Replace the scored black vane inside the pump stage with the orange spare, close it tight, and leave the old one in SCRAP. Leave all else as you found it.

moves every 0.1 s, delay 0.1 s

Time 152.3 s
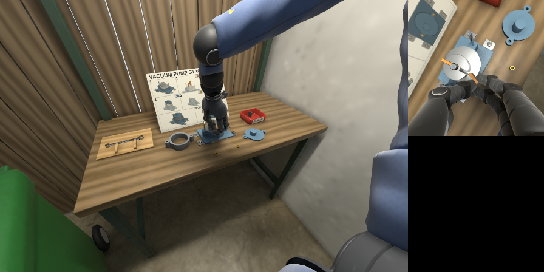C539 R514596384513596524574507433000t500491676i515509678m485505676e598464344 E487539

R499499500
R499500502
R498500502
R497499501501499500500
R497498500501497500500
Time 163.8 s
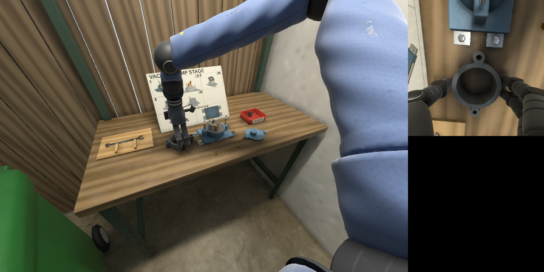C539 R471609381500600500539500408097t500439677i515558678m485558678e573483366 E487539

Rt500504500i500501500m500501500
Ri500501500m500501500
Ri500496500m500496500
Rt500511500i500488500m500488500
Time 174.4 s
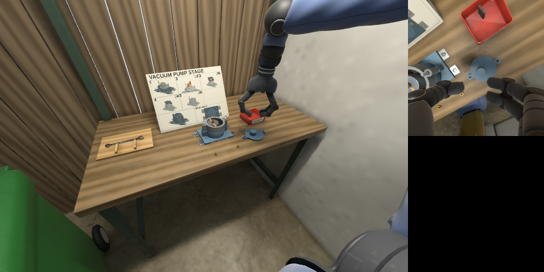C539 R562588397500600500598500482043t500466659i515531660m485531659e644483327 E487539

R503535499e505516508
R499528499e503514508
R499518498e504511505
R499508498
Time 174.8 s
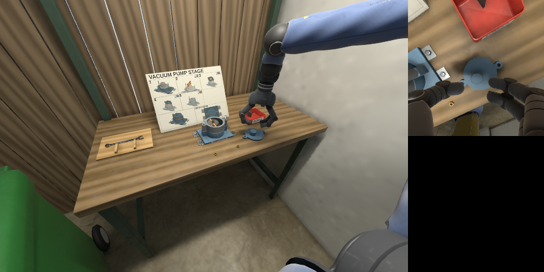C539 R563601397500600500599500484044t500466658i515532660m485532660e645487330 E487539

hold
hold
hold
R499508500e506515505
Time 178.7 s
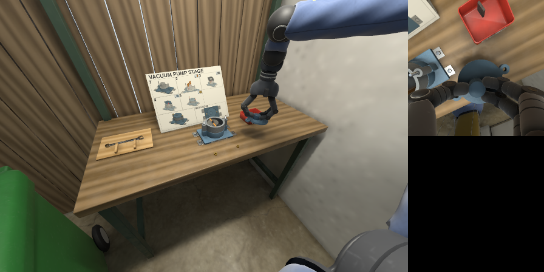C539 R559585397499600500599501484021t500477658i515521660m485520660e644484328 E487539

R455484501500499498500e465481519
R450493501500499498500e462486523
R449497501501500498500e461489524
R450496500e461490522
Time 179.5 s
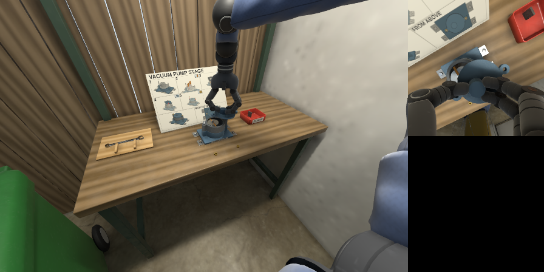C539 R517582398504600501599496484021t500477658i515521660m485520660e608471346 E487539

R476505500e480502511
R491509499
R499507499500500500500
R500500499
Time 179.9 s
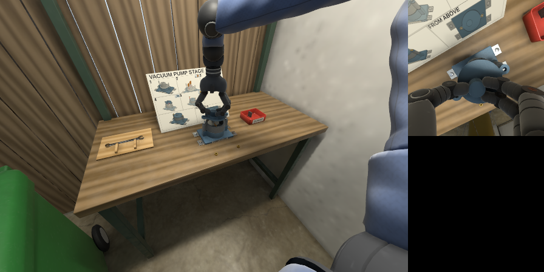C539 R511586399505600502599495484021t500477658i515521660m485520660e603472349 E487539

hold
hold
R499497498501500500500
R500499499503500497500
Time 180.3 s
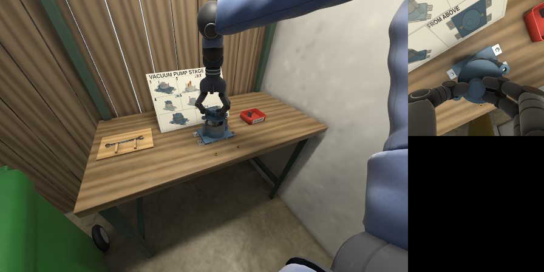C539 R511586399505600502599496484021t500477658i515521660m485520660e603472349 E487539

R501500499505499495500
R499500498504499496500
R500500498
R500500498
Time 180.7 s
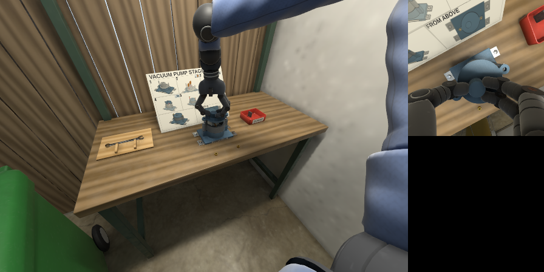C539 R512587399510599507599491485021t500477658i515521660m485520660e600471350 E487539

R500500499
R499501499
R499501499
R499502498
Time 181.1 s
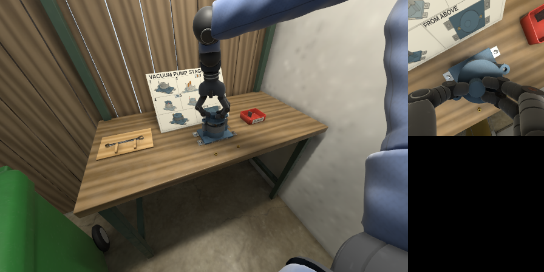C539 R511589399510599507599491485021t500477658i515521660m485520660e600472350 E487539

R499502498
R499502499
R499502499
R499503499
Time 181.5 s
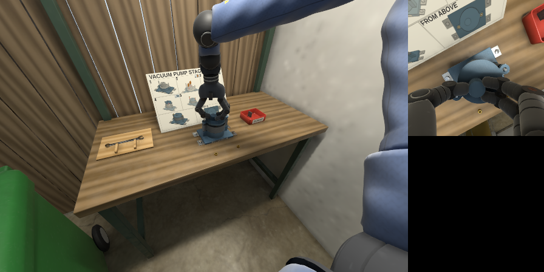C539 R511591399510599507598491485021t500477658i515521660m485520660e600473351 E487539

R499503499
R499503498
R499502498
R500500499
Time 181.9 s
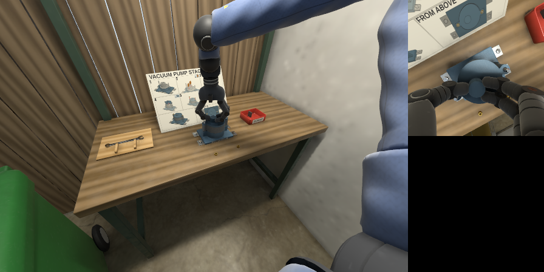C539 R511593399510599507599491485021t500477658i515521660m485520660e600474352 E487539

R499497499
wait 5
R500499499t500506497i500495497m500494497
Rt500500499i500499500m500499500
Rt500498500i500502500m500502500
Rt500497500i500503500m500503500
Rt500496500i500505500m500505500
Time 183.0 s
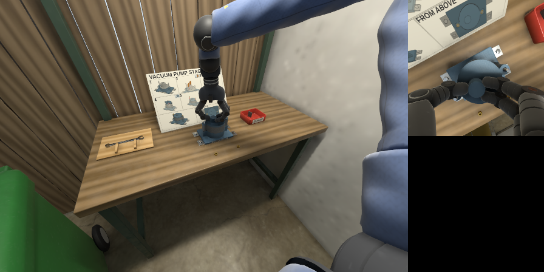C539 R512593399510599507599491485025t500474658i515522660m485521660e600474352 E487539

Rt500493500i500508500m500509500
Ri500507500m500508500
Ri500505500
hold
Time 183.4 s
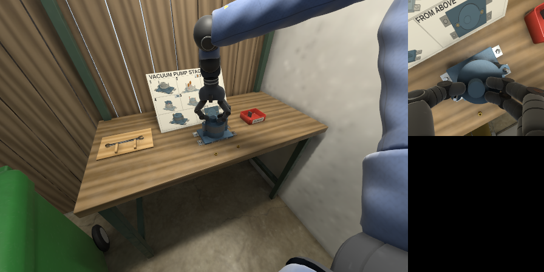C539 R512593399510599507599491485040t500468658i515530660m485530660e600474352 E487539

hold
Ri500501500
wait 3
R499487498t500506500i500492500m500495500
R499477497500501500500i500490500
R499476490500505501500i500495500m500495500
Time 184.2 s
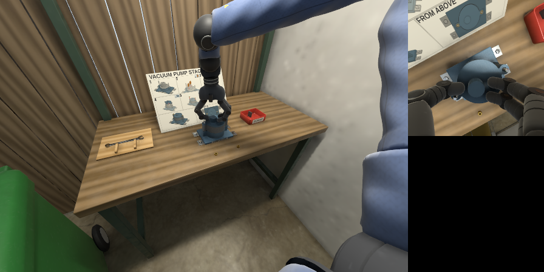C539 R512591399510599507599491485039t500468658i515530660m485530660e600473351 E487539

R500482483499509501500t500503500i500495500m500495500
R500489476499513502500m500495500
R500496471499516502500t500502500e514502495
R500499469499517502500t500503500i500499500e512498492
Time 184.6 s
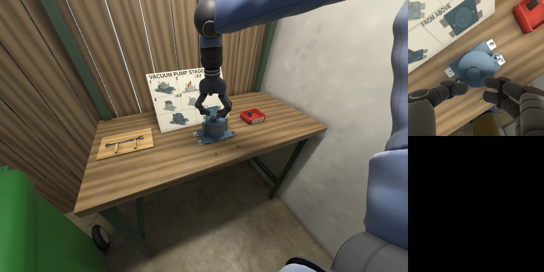C539 R512584390508600505595494469025t500474658i515521660m485523660e605471347 E487539

R499499469499516503500t500501500i500499500e510490487
R499498469498516503500t500504498i500496498m500496498e512493488
R500498469498516503500t500501500i500499500m500499500e515502494
R501500471498517503500t500503499i500498499m500497499e517507496
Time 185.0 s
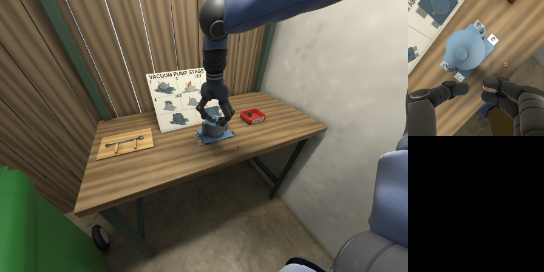C539 R512584377505600503584498446020t500477658i515519659m485520659e610468343 E487539

R500501472498517503500t500500501i500502501m500501501
R500506475498516502500
R500512478499514502500
R499526483499508502500m500501500
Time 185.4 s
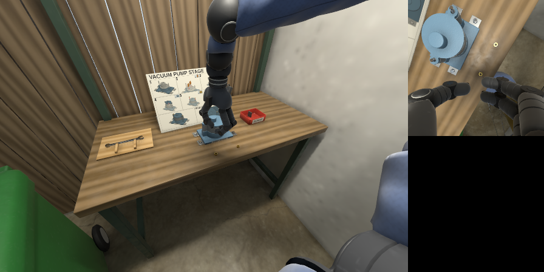C539 R512586366501600501568500427020t500478658i515520660m485520660e615472342 E487539

R499539488499503501500
R499543493
R500538497
R500527499
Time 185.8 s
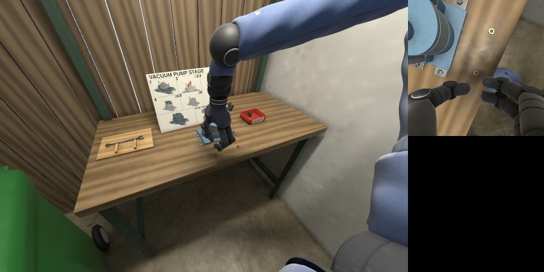C539 R512603361500600500564500423020t500478658i515520660m485520660e614482351 E487539

R499517498
R499508498
hold
hold
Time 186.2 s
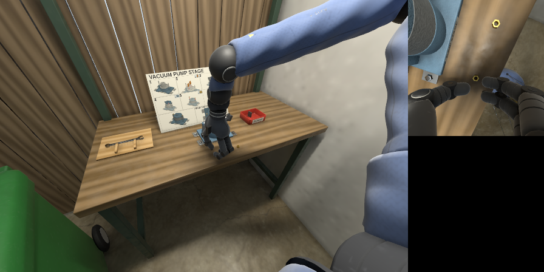C539 R512610361500600500564500423020t500478658i515520660m485520660e614485353 E487539

hold
R499500500
R499502500
R500504500501501500500
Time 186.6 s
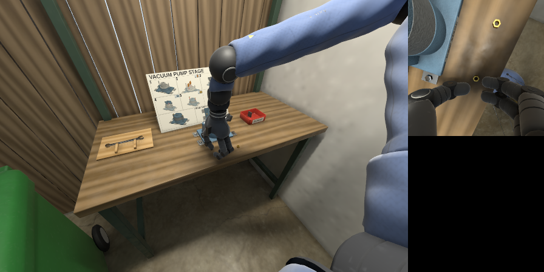C539 R512611362500600500564500423020t500478658i515520660m485520660e614485353 E487539

R500504500
R499504499500501499500
R499504499
R499504499500501500500
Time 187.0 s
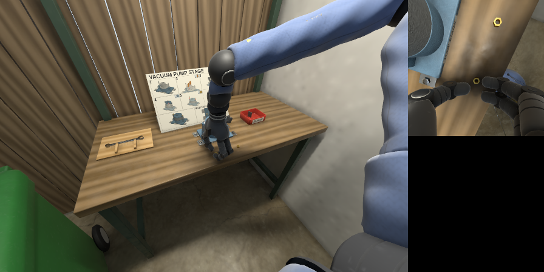C539 R512613362501600500563500423020t500478658i515520660m485520660e613486355 E487539

R500504499
R500504499500501500500
R499503499
R499502499
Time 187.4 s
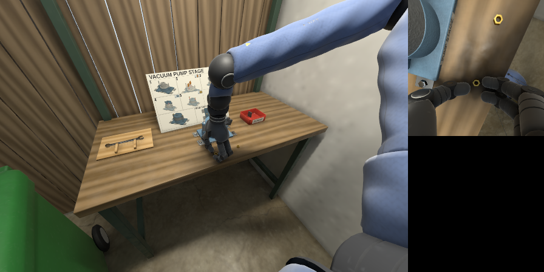C539 R512616362500600500562500422020t500478658i515520660m485520660e613488356 E487539

R499502499
R499502499
hold
hold
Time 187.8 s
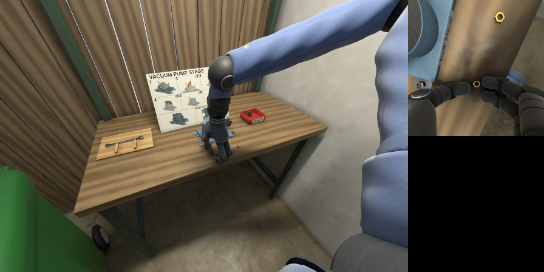C539 R512617362500600500562500422020t500478658i515520660m485520660e612489356 E487539

R500499499
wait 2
Ri500501500
Ri500501501
Rt500504500i500498500m500497500
Rt500505500i500496500m500495500
Ri500495500
Rt500504500i500496500m500495500
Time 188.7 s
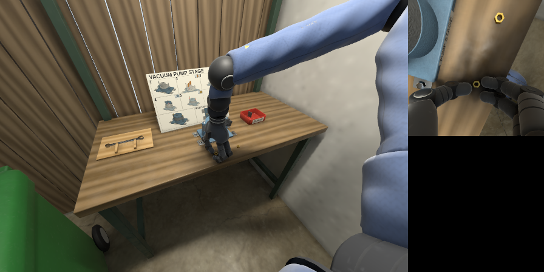C539 R512617362500600500562500422013t500482658i515517660m485517660e613489356 E487539

Ri500496500m500495500
Rt500503500i500496500m500495500
Rt500503500i500496500m500495500
Rt500504500i500496500m500495500
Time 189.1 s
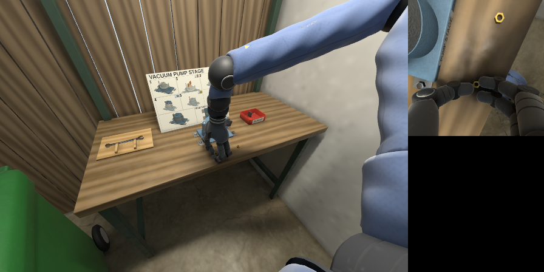C539 R512617362500600500562500422005t500485659i515514660m485511660e613489356 E487539

Rt500499500i500499500m500499500
Rt500501498i500498498m500500499
Rt500503497i500497498m500499498
Rt500504497i500497498m500498498
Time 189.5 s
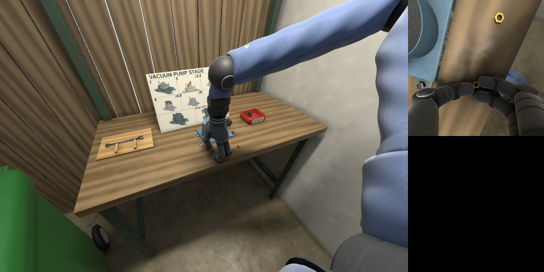C539 R512617362500600500562500422003t500485658i515513659m485509659e613489356 E487539

Rt500502500i500498500m500499500
hold
Ri500497499
hold
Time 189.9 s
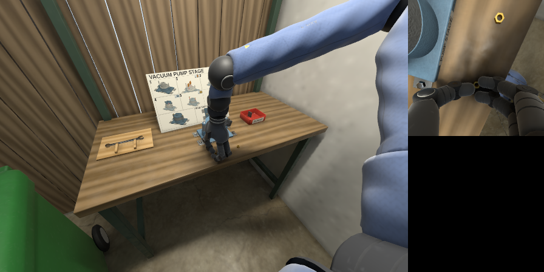C539 R512617362500600500562500422002t500486658i515513660m485508659e613489356 E487539

hold
R499488498
R499475498
R499463499
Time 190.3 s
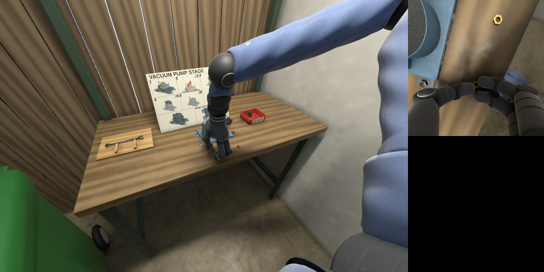C539 R512611362500600500562500422002t500486658i515513660m485508659e614486354 E487539

R499455499t500502500i500497499m500499500e509479481
R499451499t500503499i500496498e509476478
R498450501500499500500m500498500e507478480
R494457509500496500500i500495497m500498499e500482486
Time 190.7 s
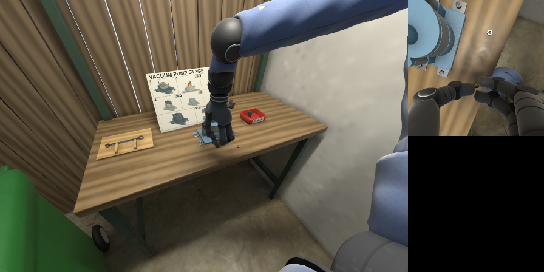C539 R512591362499600501563501422000t500488658i515513660m485507659e617476345 E487539

R490467519500492499500t500503499i500494497
R486481529500488499500m500498499
R483492535500484500500t500503499
R482498539500483500500t500503499i500492496e476498512
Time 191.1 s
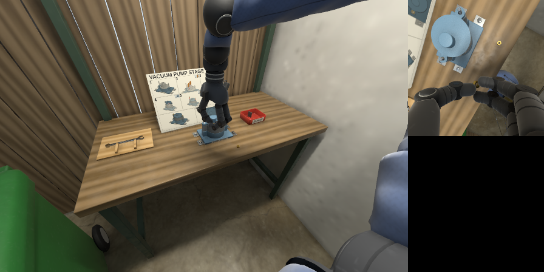C539 R507581374500600500576500434000t500489657i515513661m485505658e611472345 E487539

R482499539501483500500m500498499e474497511
R483502533502485500500e478501511
R487507526501488500500e483505511
R493512515501493500500
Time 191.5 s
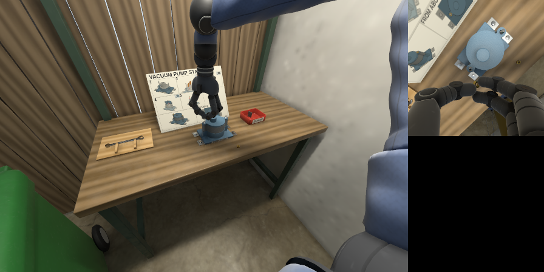C539 R500583390500600499588499453000t500489657i515512661m485504657e600471350 E487539

R497514504i500491494m500499500
R499509499t500502500i500492495m500500501
R500503498t500500501i500493495m500501501
Ri500494496m500502501
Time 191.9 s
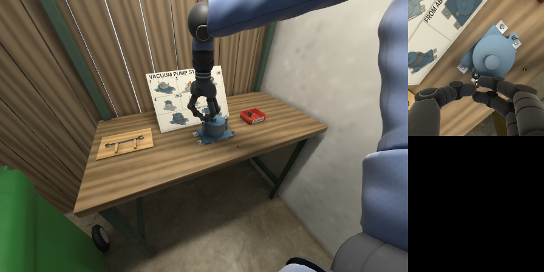C539 R499587391500600500589500455000t500489657i515512661m485504658e599473352 E487539

hold
R499499500
R500501503
R501504505
